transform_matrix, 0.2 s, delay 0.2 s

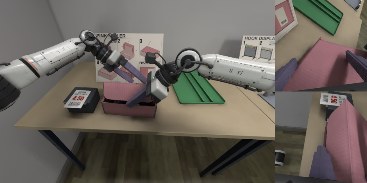R 465 29 100, 7 66 -75, 99 -11 -1, 0. L 595 3 123, -3 -73 -69, -72 -46 52, 128. Base. Head 0 40. Camera 155 0 425, 77 0 -64, 0 -100 0
right matrix: 0.091 0.994 0.065 0.465 0.746 -0.111 0.656 0.029 0.660 -0.011 -0.752 0.100; gripper: 0.000
left matrix: 0.697 -0.717 -0.031 0.595 -0.508 -0.463 -0.726 0.003 0.506 0.522 -0.687 0.123; gripper: 0.128
base: 0.000 0.000 0.000
head: -0.001 0.699

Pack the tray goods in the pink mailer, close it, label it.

right matrix: 0.090 0.992 0.083 0.482 0.739 -0.122 0.663 0.027 0.668 0.001 -0.744 0.105
left matrix: 0.683 -0.730 -0.035 0.591 -0.533 -0.465 -0.707 0.003 0.499 0.501 -0.707 0.115
